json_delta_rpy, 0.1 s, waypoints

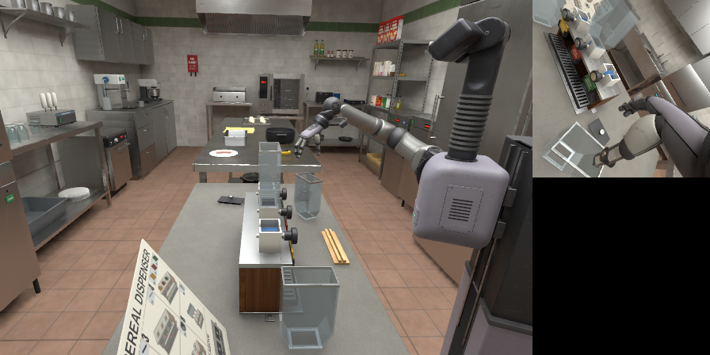R 491 -248 278, 0 0 -100, 72 70 0, 76, tips 12 -5 105, 20 83 106, 5 83 106, -8 34 55. Base. Camera 241 835 563, 34 -88 -33, -93 -37 2

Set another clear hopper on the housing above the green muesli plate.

{"arm": {"position": {"x": -2.9, "y": -24.9, "z": -70.8}, "rotation": {"roll": 0.1, "pitch": 0.1, "yaw": 2.3}, "grip": 0.93, "thumb": {"thumb_x": 0.1, "thumb_y": 0.2, "thumb_z": 0.0}, "index": {"index_x": 0.0, "index_y": -1.0, "index_z": 0.0}, "middle": {"middle_x": 0.0, "middle_y": 0.2, "middle_z": 0.0}, "ring": {"ring_x": 0.0, "ring_y": 0.1, "ring_z": -0.5}}}
